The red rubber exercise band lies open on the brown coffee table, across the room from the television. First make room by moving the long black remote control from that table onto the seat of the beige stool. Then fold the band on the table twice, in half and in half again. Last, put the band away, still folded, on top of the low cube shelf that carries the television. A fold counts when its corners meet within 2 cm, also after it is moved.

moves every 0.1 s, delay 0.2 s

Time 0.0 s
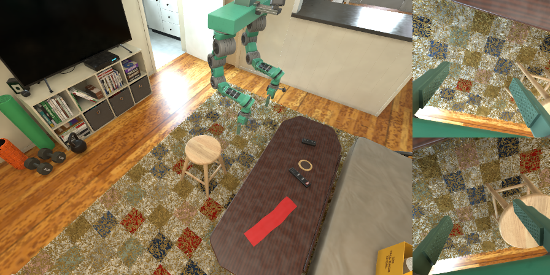C549 R563769504500600500443500418104e521722586 L625761571500600500443500418104e597713660

hold
B500496495
B500485482
B500470464
B500456449
B501447438
B502442431
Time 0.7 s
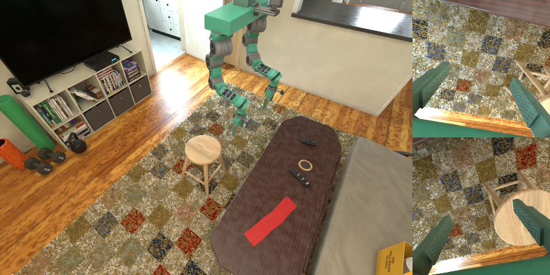C549 R547769496500600500436500423104e511722582 L614761557500600500436500423104e594713648

B503442431
B503446436
B503456447
B502469463
B501485481
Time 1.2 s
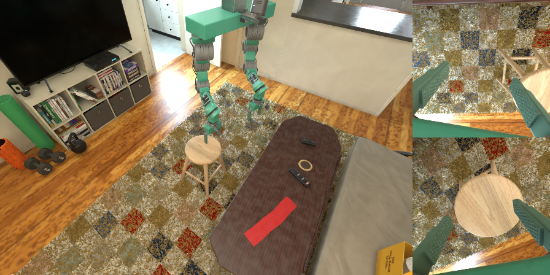C549 R500768478500600500420500440104e487722571 L580761523500600500420500440104e583713617

B502492489
B507487481
B513474464
B518460447
B522451436
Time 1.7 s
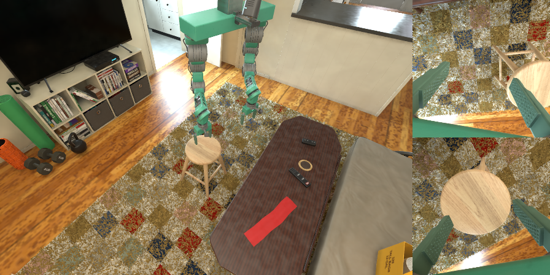C549 R487769476500600500415500447104e480722568 L571762514500600500415500447104e579713605

B523447431
B523448433
B521453438
B516463451
B511475466
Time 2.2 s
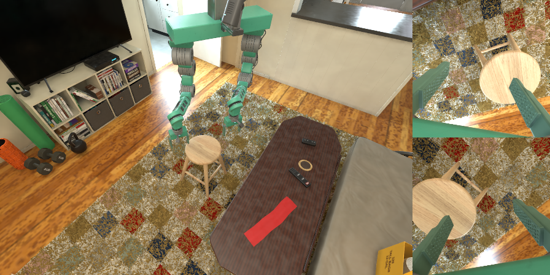C549 R444769465500600500405500468104e460722557 L534761483500600500405500468104e566713571

B505489484
B506493488
B513488478
B524476460
B532465445
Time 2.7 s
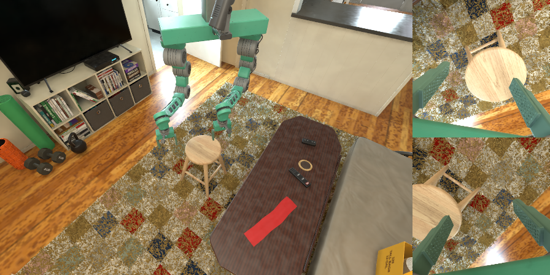C549 R432769466500600500403501475104e454722556 L523762476500600500403501475104e560713562

B538458434
B540456430
B538458433
B534463441
B526472455
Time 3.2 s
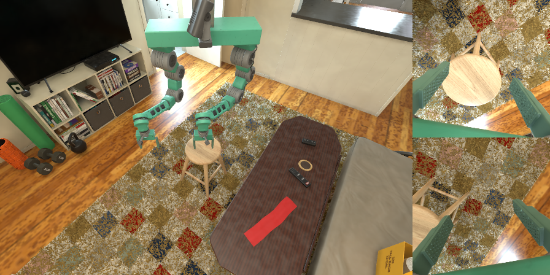C549 R395769462500600500400500499104e438722545 L485761451500600500400500499104e542713525

B516483472
hold
hold
hold
hold
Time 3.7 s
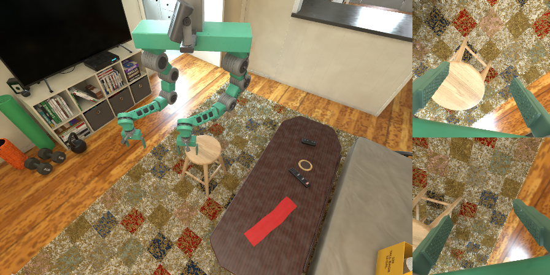C549 R380769464500600500400500508104e431722542 L470761444500600500400500508104e533713513

hold
hold
hold
R507491495 L511500500500499500500
R513480488 L523499499500498500500
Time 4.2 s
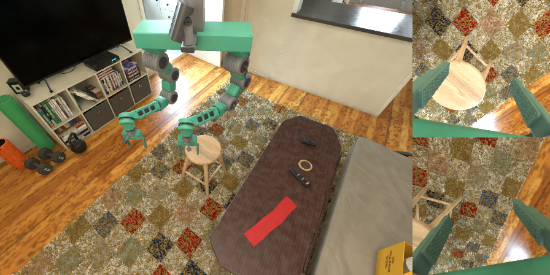C549 R381769464500600500400500508104e431722542 L470761444500600500400500508104e533713513

R520468481 L539499499500496500500
R524463478 L549500499500495500496
R525460477 L555500500500495500500
R523463479 L557499499500495500495
R519471483 L559499499500494499500
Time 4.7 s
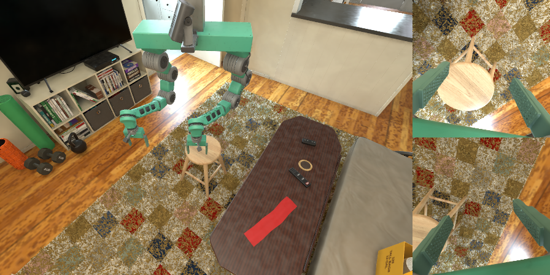C549 R389756456500600500400500508104e428721539 L486761444500600500400500502104e539713519

R513480488 L560499499500494499500
R507490494 L560500499500494499500
R502496498e501488502 L559500499500494499496e499503518
L559499499500494499500
L559499499500494499500
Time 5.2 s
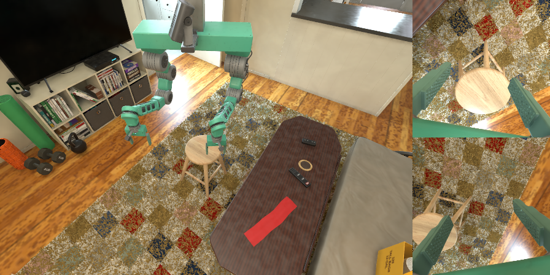C549 R396745450500600500400500508104e424717533 L516761443499600500400499492098e545713531

L561500499500494499500
L560499498500495499497
L559499498500495499500
L559499498500494499500
L559499498500494499500
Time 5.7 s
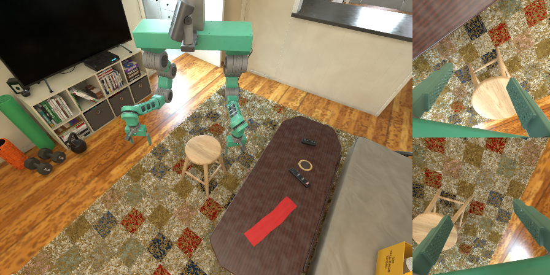C549 R396745450500600500400500508104e425714534 L548760443499600500402499482092e540714536

L560499498500494499497
L560499498500494499500
L560499498500494499500e505507475
L561498498500494499500
L560499498500495499497
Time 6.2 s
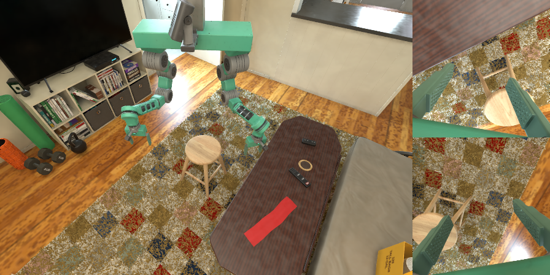C549 R396745450500600500400500508104e425714534 L577760443499600500404499471089e538715527

L560498498500495499500
L560499498500494499500
L561498497500494499500
L560498497500494499497
L560498498500494499500
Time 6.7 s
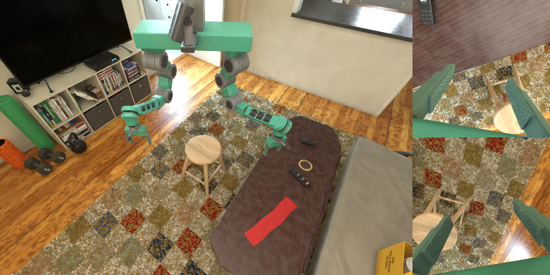C549 R396745450500600500400500508104e425714534 L607759442499600500407499462086e548715513

L561499498500494499500
L561498498500495499500
L560498497500495499496
Re500499500 L560498497500494499500e540489478
L559498497500494499500
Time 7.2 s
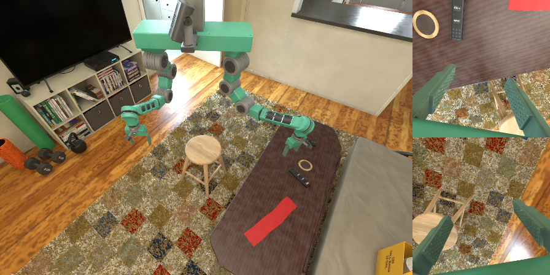C549 R396745450500600500400500508104e425714534 L636759442499600500411499454079e565711501

L552498498500495499500
L542497498500496499500
L528499498500497499500
L518500498
L508500498
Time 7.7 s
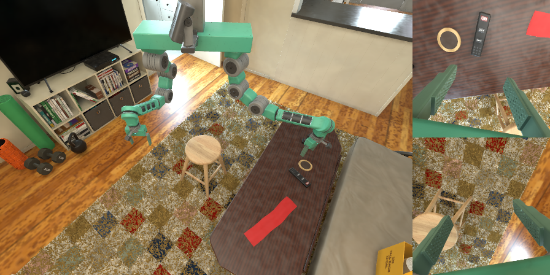C549 R396745450500600500400500508104e425714534 L659758442499600500415500447079e580705495

hold
hold
hold
hold
R500501500 L500501499
R500505500 L500505500e501505500
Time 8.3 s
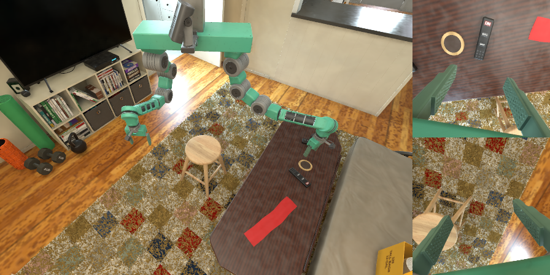C549 R396745450500600500400500508104e425714534 L662758441500600500416500446079e583703493

R500512500e500511501 L500512500e501512500
R500519500e500518501 L500519500e501520500
R500524501e500524500 L500524500e500525500
R500528500e500528501 L500528500e500527500
R500532500e500530501 L500532500e500528500
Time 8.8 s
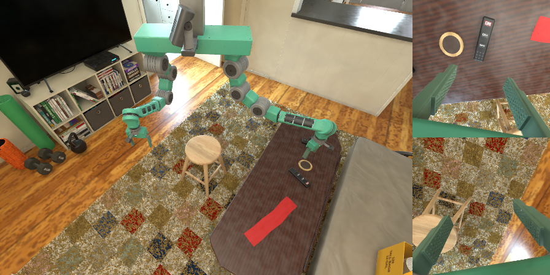C549 R396752450500600500400500508104e425721534 L662765441500600500416500446079e583710493

R500529500e500528501 L500529500e500526500
R500525500e500525500 L500526500e500525500
R500522500e500523500 L500522500e500523500
R501524500e500523501 L500524500e500524500
R500524500e500523500 L500523500e500523500
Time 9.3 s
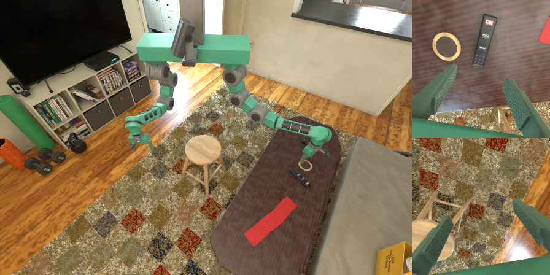C549 R396765450500600500400500508104e425734534 L662779441500600500416500446079e583723493

R500523500e500523500 L500523500e500523500
R500523500e500523500 L500522500e500523500
R500523500e500523500 L500523500e500523500
R500523500e500523500 L500523500e500523500
R500523500e500523500 L500523500e500523500
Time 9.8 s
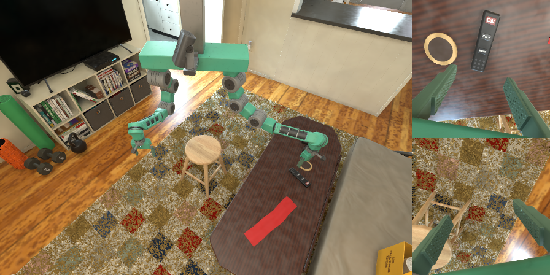C549 R396777450500600500400500508104e425746534 L662791441500600500416500446079e583734493

R500522500e500523500 L500523500e500523500
R500522500e500522500 L500521500e500523500
R500518500e500520500 L500518500e500522500
R500512500e500515499 L500512500e501516500
R500505500 Le500509500
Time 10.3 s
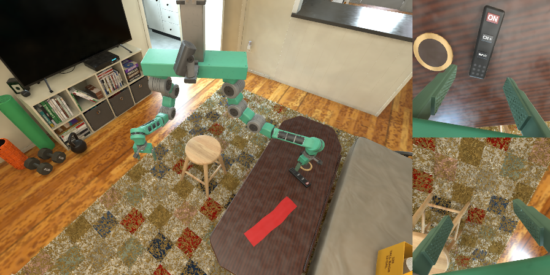C549 R396788450500600500400500508104e425757534 L662801441500600500416500446079e583746493

hold
hold
hold
L503511495500499500500
L507521490
L509531486500499501500
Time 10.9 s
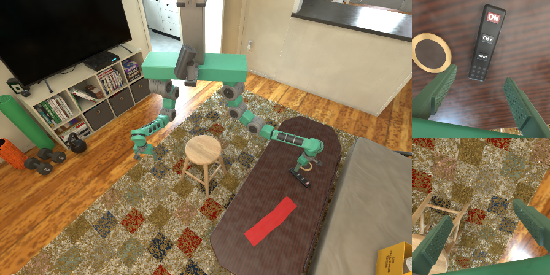C549 R396789450500600500400500508104e425759534 L662803441500600500416500446079e583748493

L511533485
L508533488
L505530493
L501526497
L500522500500500499460
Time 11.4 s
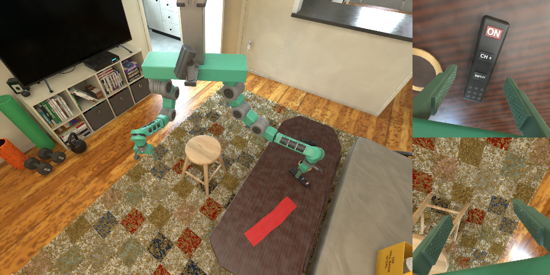C549 R396789450500600500400500508104e425759534 L666818435499600500416499445079e589745488

L500514500500500499460
L500507500500500500460
hold
hold
L500500500500500500460
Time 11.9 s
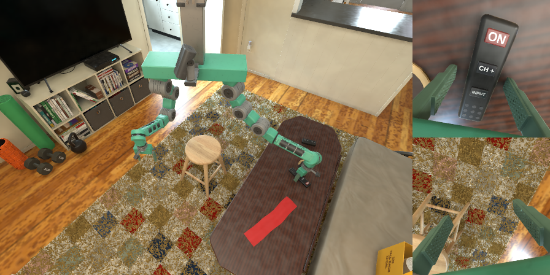C549 R396789450500600500400500508104e425759534 L666825435500600500416500445078e590745487

L500500500500500500462
hold
hold
hold
hold
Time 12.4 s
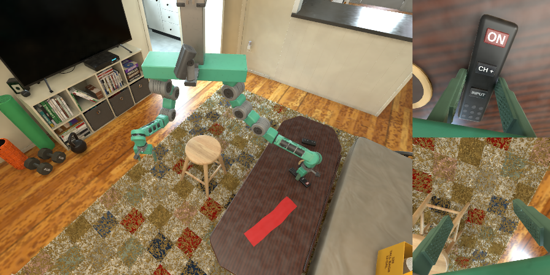C549 R396789450500600500400500508104e425759534 L666826435499600500416500445046e590745487

L500488500500499500500
L499476501500498500500
L496467504499497499500
L490470511500497500500
L479478524500497500500
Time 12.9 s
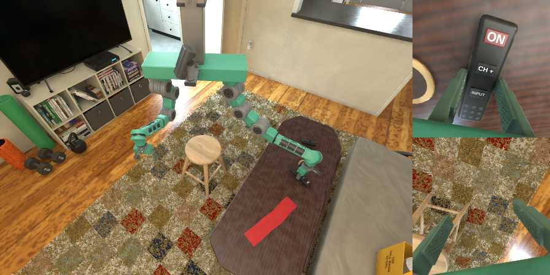C549 R396789450500600500400500508104e425759534 L666820435500600500417500444045e588746489

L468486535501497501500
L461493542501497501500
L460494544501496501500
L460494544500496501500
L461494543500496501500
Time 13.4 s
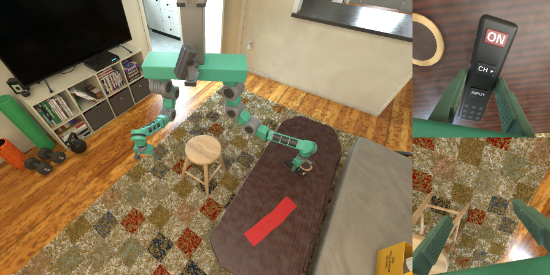C549 R396789450500600500400500508104e425759534 L653810449501600500421500439045e571756502

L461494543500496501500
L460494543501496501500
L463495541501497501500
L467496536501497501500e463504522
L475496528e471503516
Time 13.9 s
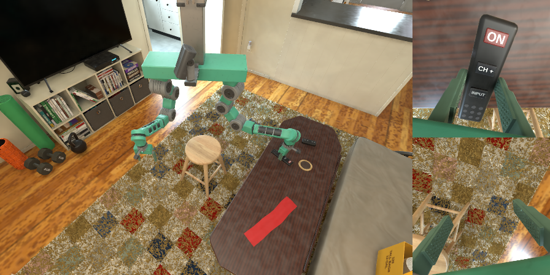C549 R396789450500600500400500508104e425759534 L635807468500600499425500434045e554760514

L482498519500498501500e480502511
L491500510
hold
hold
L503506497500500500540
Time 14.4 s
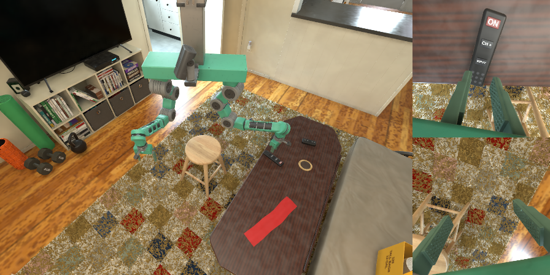C549 R396789450500600500400500508104e425759534 L623805481500600499427500432030e540762521

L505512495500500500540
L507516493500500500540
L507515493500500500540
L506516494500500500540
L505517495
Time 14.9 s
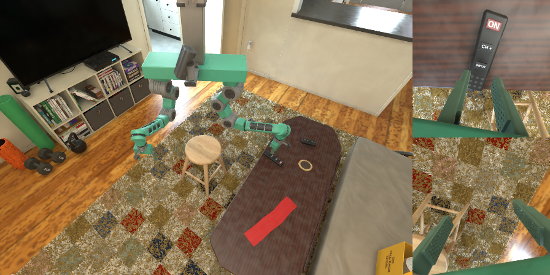C549 R396789450500600500400500508104e425759534 L625809479500600500427499432038e542762521

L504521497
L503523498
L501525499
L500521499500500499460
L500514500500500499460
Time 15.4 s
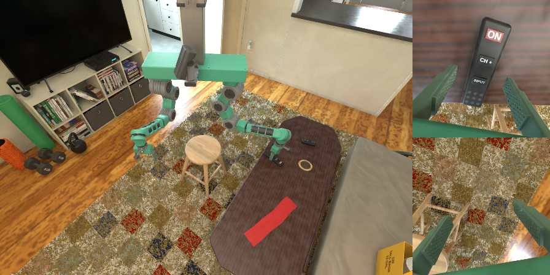C549 R396789450500600500400500508104e425759534 L628820477499600500427499432078e544765520

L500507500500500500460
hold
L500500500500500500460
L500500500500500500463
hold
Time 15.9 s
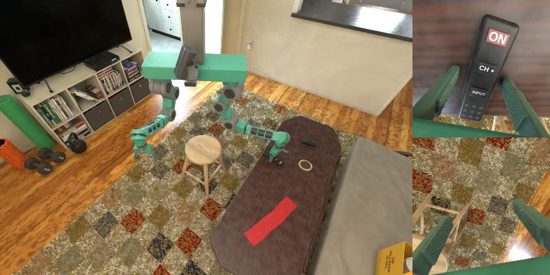C549 R396789450500600500400500508104e425759534 L628825477500600500427500432067e544765520

hold
hold
hold
hold
L500490500500499500500
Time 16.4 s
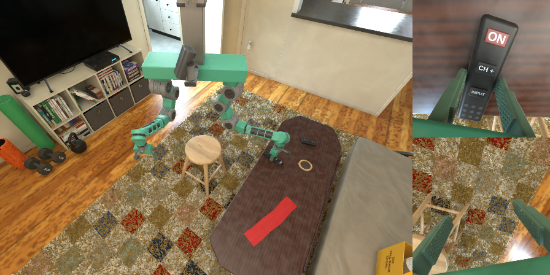C549 R396789450500600500400500508104e425759534 L628825477500600500427500432046e544765520

L500480500500497500500
L500471500500496500500
L499470502500496500500
L496469505500496500500
L492471509500496500500
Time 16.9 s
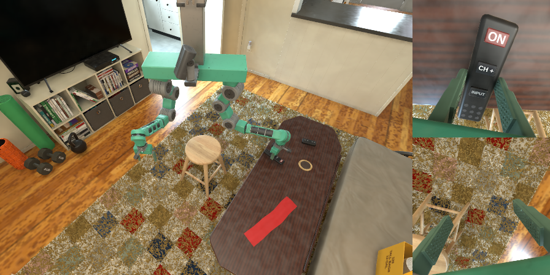C549 R396789450500600500400500508104e425759534 L627818477500600500430500429045e544763520

L490477510500497500500
L491483509501498500500
L495491506
L499496502500499501500
hold
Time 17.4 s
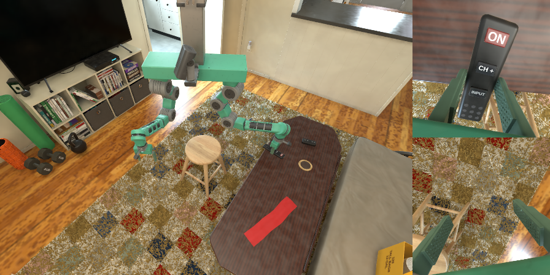C549 R396789450500600500400500508104e425759534 L624806481500600500433500425045e540761521

hold
hold
B500498500
B500492500
B500483500
